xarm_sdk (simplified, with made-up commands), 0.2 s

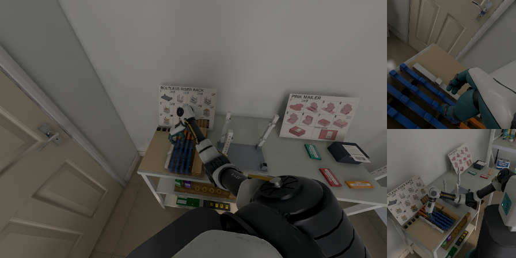R 531 -229 94, -12 2 -99, 53 85 -5, 29, tips 15 25 125, 23 69 126, 6 69 126, -10 41 66, -22 39 59. Base. Camera 61 -47 711, 59 -37 -71, -53 -85 0
arm.set_servo_cartesian([530.7, -229.3, 94.3, -177.0, -6.4, 147.7])
arm.set_gripper_position(257)
arm.move_thumb(15.1, 24.8, 124.6)
arm.move_index(23.4, 68.6, 125.8)
arm.move_middle(6.3, 69.0, 125.5)
arm.move_ring(-9.8, 40.5, 65.7)
arm.move_little(-21.5, 38.9, 59.4)
base.move(0.0, 0.0, 0.0)

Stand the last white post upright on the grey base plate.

arm.set_servo_cartesian([569.9, -207.9, 83.5, -179.4, -9.1, 141.5])
arm.set_gripper_position(259)
arm.move_thumb(15.2, 24.9, 124.6)
arm.move_ring(-9.8, 40.3, 65.1)
arm.move_little(-21.3, 38.9, 59.4)
base.move(-0.1, 0.0, 0.0)
